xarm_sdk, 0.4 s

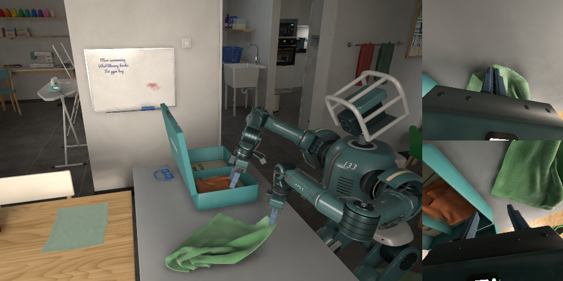R 494 -154 946, 31 -7 -95, 28 96 2, 63. L 402 43 873, 12 -7 -99, 58 81 1, 3. Base. Camera 857 884 1550, -24 -90 -36, -97 26 0
right.set_servo_cartesian([494.1, -153.7, 946.3, 178.5, 18.7, 163.3])
right.set_gripper_position(485)
left.set_servo_cartesian([402.4, 42.7, 873.1, 179.4, 8.0, 144.3])
left.set_gripper_position(21)
base.move(0.0, 0.0, 0.0)

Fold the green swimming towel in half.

right.set_servo_cartesian([513.2, -152.0, 911.4, 177.0, 21.1, 148.6])
right.set_gripper_position(415)
left.set_servo_cartesian([402.3, 42.8, 873.2, 179.4, 8.0, 144.4])
left.set_gripper_position(11)
base.move(0.0, -0.2, 0.0)
